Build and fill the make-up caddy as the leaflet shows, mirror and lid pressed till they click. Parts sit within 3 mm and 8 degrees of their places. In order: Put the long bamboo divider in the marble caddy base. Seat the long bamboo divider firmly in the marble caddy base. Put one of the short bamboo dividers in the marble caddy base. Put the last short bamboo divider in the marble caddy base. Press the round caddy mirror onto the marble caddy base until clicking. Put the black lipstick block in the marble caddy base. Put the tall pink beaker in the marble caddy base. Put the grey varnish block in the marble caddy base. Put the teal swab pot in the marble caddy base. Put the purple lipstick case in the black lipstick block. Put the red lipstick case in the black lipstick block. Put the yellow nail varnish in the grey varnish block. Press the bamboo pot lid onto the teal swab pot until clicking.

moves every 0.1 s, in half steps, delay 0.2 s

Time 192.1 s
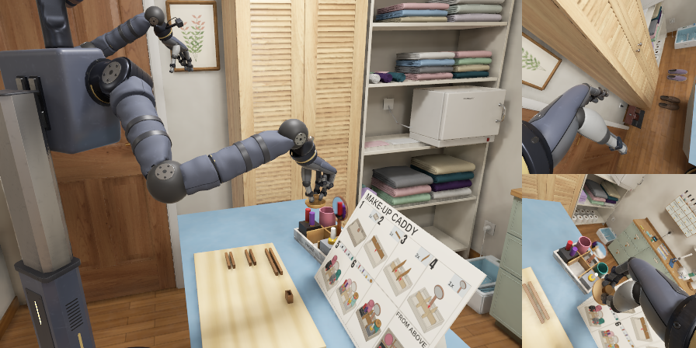C519 R533599484500600499575501566011t514533624i524559625m507561625r490543556l478542551e443569436 L414517638500600500451500413096t515512623i521394624m504394625r487393622l472396602e327500626

R594548559501506497500
R579554550501506497500
R556554536499506498500
R535548523
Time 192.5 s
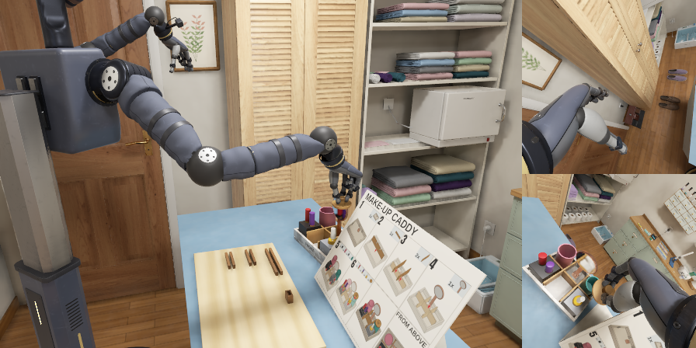C519 R556610499500600499579501561011t514533624i524559625m507561625r490543556l478542551e465564453 L414517638500600500451500413096t515512623i521394624m504394625r487393622l472396602e327500626

R520548513
R514550510t502515495i499494498
R510552508
R506550506
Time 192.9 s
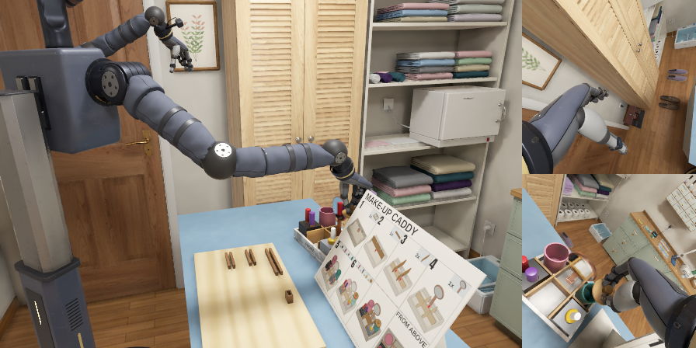C519 R562619502500600498580501560011t514533624i524559625m507561625r490543556l478542551e469565461 L414517638500600500451500413096t515512623i521394624m504394625r487393622l472396602e327500626

R503546505
R501538502
R500522500
hold
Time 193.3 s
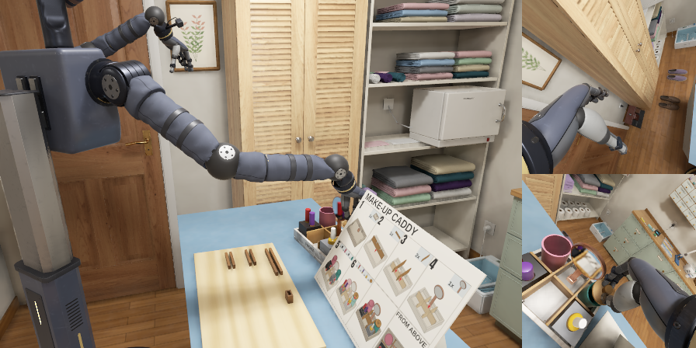C519 R564630504500600498580501560011t514533624i524559625m507561625r490543556l478542551e470567468 L414517638500600500451500413096t515512623i521394624m504394625r487393622l472396602e327500626

hold
hold
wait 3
R497504499502500503500
R497508499503500505500
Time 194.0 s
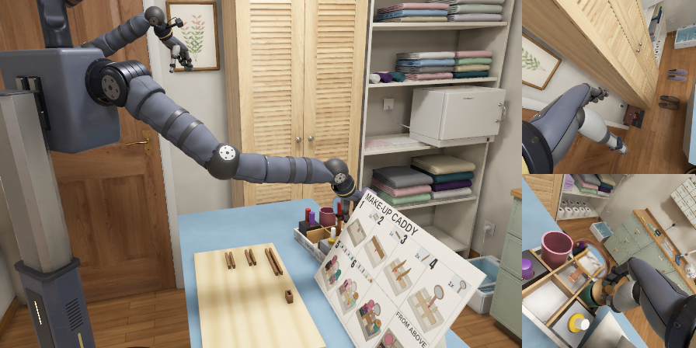C519 R564631504501600498580500560011t514533624i524559625m507561625r490543556l478542551e470568469 L414517638500600500451500413096t515512623i521394624m504394625r487393622l472396602e327500626

R500508500
R500508500
R500508500
R500508500
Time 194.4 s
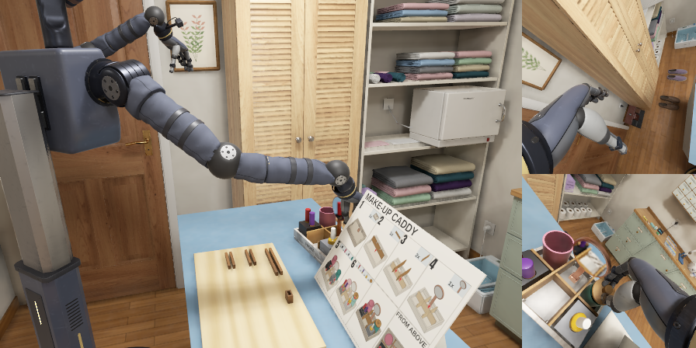C519 R563632504498600500580501560011t514533624i524559625m507561625r490543556l478542551e471567470 L414517638500600500451500413096t515512623i521394624m504394625r487393622l472396602e327500626

hold
Rt503515495
hold
hold
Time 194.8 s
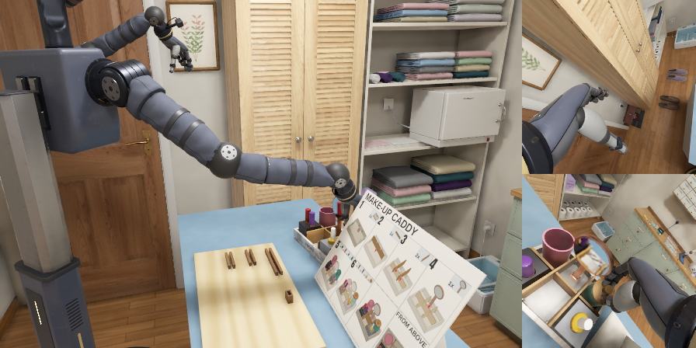C519 R563634504498600500580502560011t514533624i524559625m507561625r490543556l478542551e471568471 L414517638500600500451500413096t515512623i521394624m504394625r487393622l472396602e327500626

R500500500
R500504500t502510497i499497499m499494498
R498508501
R498510501t501510497
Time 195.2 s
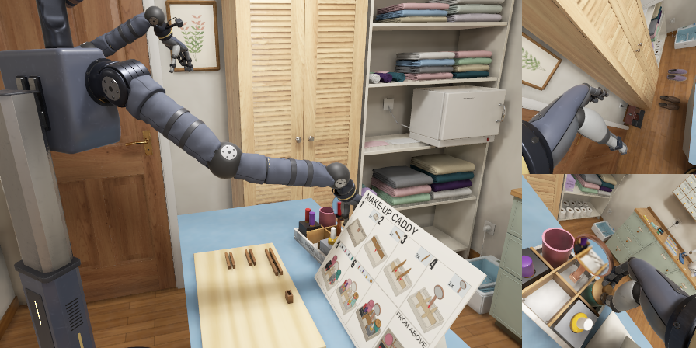C519 R564634504498600500580501560012t515533624i524559625m507561625r490543556l478542551e471568471 L414517638500600500451500413096t515512623i521394624m504394625r487393622l472396602e327500626

R499516498t501512497i499496499
R499522498t502513496i499495499m500493497
Rt502515495i499494498m500492497
hold
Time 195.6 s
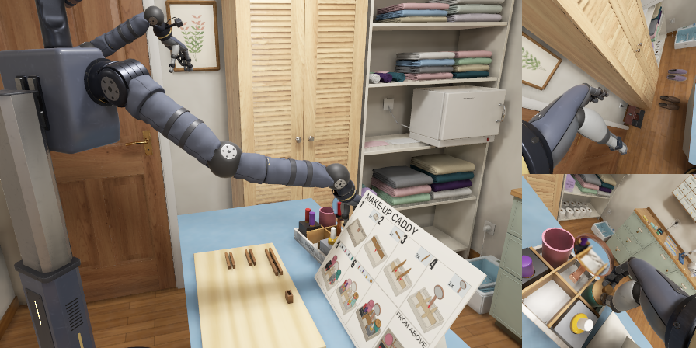C519 R564634504499600500580501560012t515533624i523559625m506560625r490543556l478542551e472568473 L413517638500600500451500413096t515512623i521394624m504394625r487393622l472396602e327500626

hold
R499510498
R497502499
R498492501
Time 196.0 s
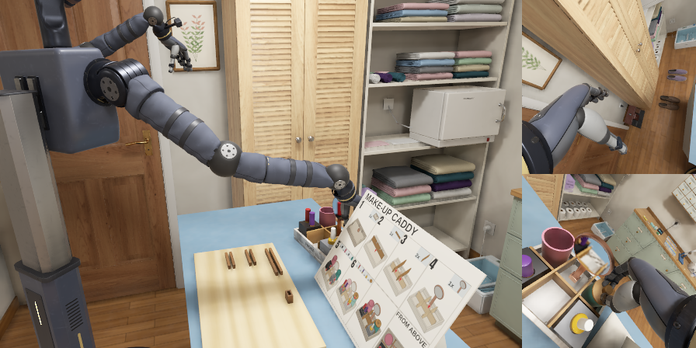C519 R564635504499600500580501560011t515533624i524558625m506560625r490543556l478542551e472568472 L413517638500600500451500413096t515512623i521394624m504394625r487393622l472396602e327500626

R497484499
R499484498
hold
hold
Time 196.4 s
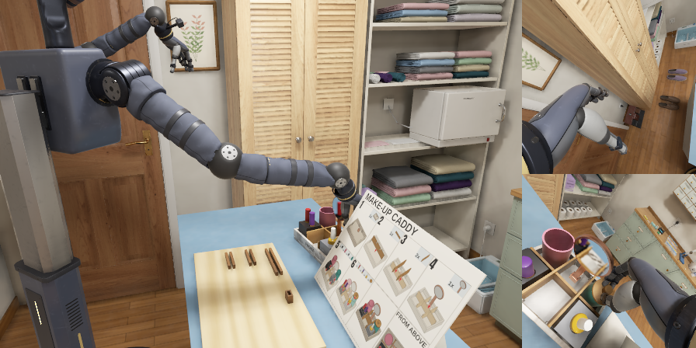C519 R564633504498600500580502560011t515533624i524559625m506560625r490543556l478542551e471568470 L414517638500600500451500413096t515512623i521394624m504394625r487393622l472396602e327500626

hold
hold
Rt500515495
hold
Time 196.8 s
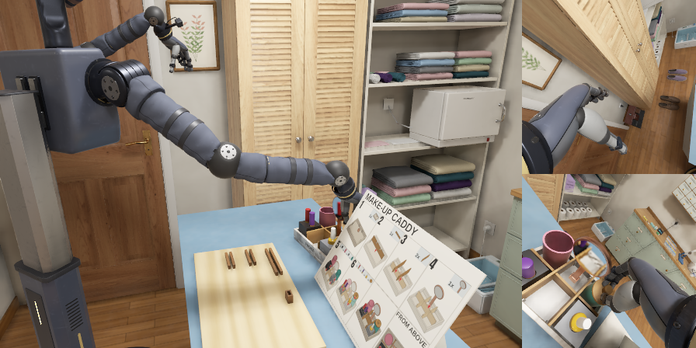C519 R564633504498600500580501560011t515533624i524559625m506560625r490543556l478542551e471567470 L414517638500600500451500413096t515512623i521394624m504394625r487393622l472396602e327500626

hold
hold
hold
R500502500499500498500
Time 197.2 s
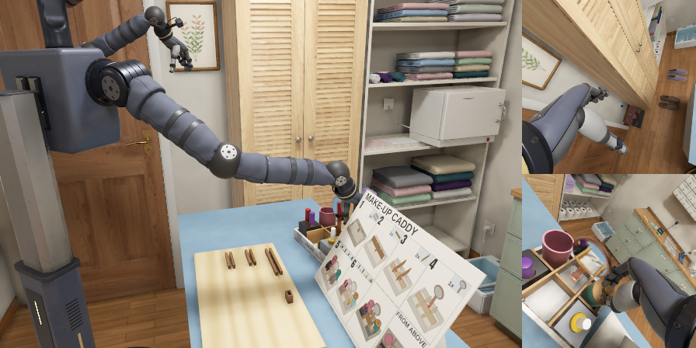C519 R563632504498600500580501560011t515533624i524559625m506560625r490543556l478542551e471567470 L414517638500600500451500413096t515512623i521394624m504394625r487393622l472396602e327500626

R501502497500500496500
R501502497
R499502498
R498504501
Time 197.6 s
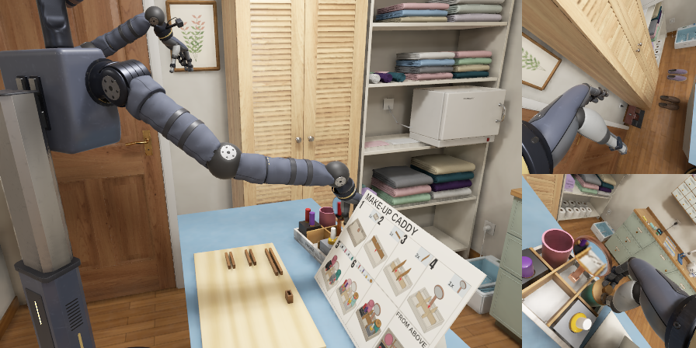C519 R564633503500600499580501560011t514533624i524559625m506560625r490543556l478542551e471568470 L414517638500600500451500413096t515512623i521394624m504394625r487393622l472396602e327500626

R500506500
R500504500
R500502500
hold
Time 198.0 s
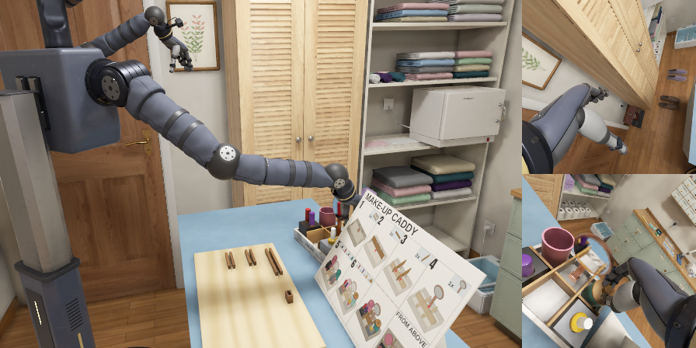C519 R564634503500600500580500560011t514533624i524559625m506560625r490543556l478542551e471568470 L414517638500600500451500413096t515512623i521394624m504394625r487393622l472396602e327500626

hold
hold
Rt500508498i500497499m500496498
R500498500t500501500i500499500m500499500
Rt500498500i500502500m500501500
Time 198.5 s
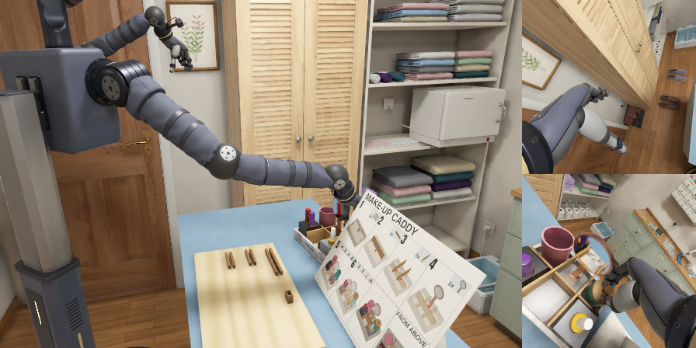C519 R564634503500600500580500560012t514533624i524559625m506560625r490543556l478542551e471568470 L414517638500600500451500413096t515512623i521394624m504394625r487393622l472396602e327500626

Rt500497500i500503500m500503500
Rt500497500i500504500m500504500
Rt500492500i500509500m500509500r500499502l500499501
Rt501494500i500509500r500497503l500500503
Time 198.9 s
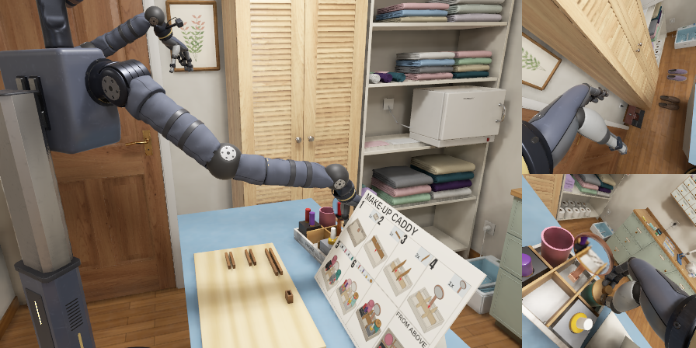C519 R564634503500600500580500560017t514530624i524561625m506563625r490543556l478542551e471568470 L414517638500600500451500413096t515512623i521394624m504394625r487393622l472396602e327500626

Rt501495500r500498506l500499503
Rr500499504l501497504
Rr500500503l501498505
R499498498r500500502l500500503
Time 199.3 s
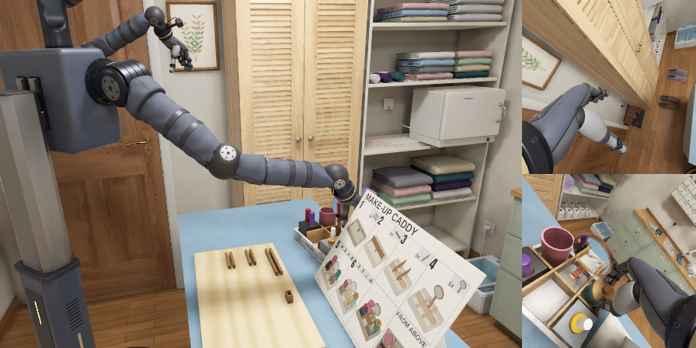C519 R564634503500600500580500560031t515524624i524570625m506571625r490540559l478541554e471568470 L414517638500600500451500413096t515512623i521394624m504394625r487393622l472396602e327500626

R497496499r500500502l500501503
R498492501r500500502l500500502
R500492500r500500502
R500492500r500500502
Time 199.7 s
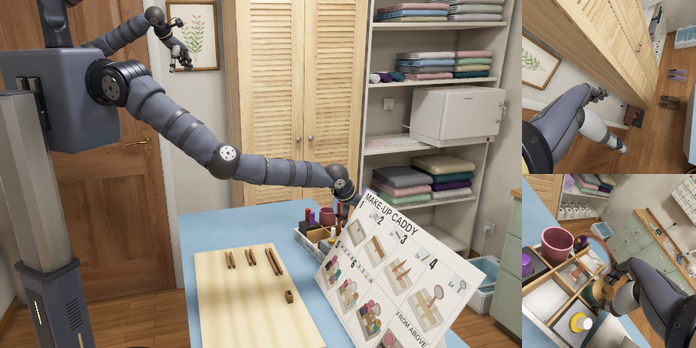C519 R563634503500600500580500560033t515523624i524571625m506571625r490540563l478540558e470568469 L414517638500600500451500413096t515512623i521394624m504394625r487393622l472396602e327500626

R500492500r500500502
R500494500
hold
hold
